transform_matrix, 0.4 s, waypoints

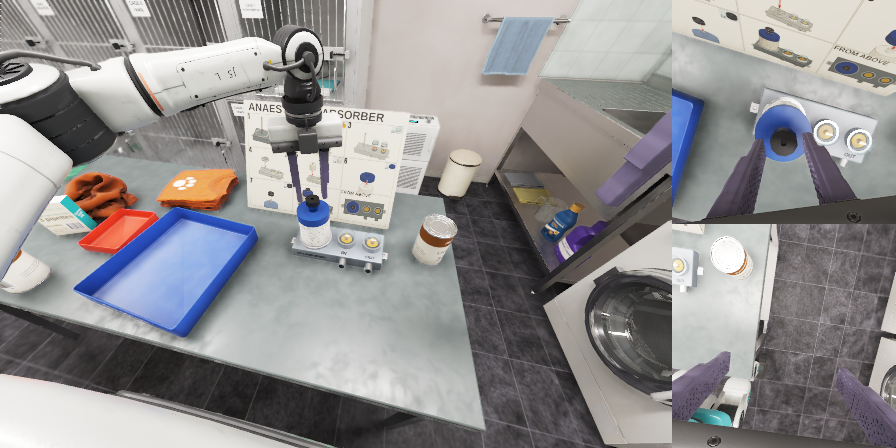R 404 -308 355, 0 0 -100, 0 -100 0, 128. L 539 157 187, 1 0 -100, 41 -91 0, 46. Base. Camera 150 17 504, 69 15 -71, 21 -98 0
right matrix: 1.000 0.000 0.000 0.404 0.000 -1.000 0.000 -0.308 0.000 0.000 -1.000 0.355; gripper: 0.128
left matrix: 0.914 0.406 0.006 0.539 0.406 -0.914 -0.001 0.157 0.005 0.003 -1.000 0.187; gripper: 0.046
base: 0.000 0.000 0.000

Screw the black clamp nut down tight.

left matrix: 0.914 0.406 0.004 0.475 0.406 -0.914 0.000 0.168 0.004 0.002 -1.000 0.250; gripper: 0.091
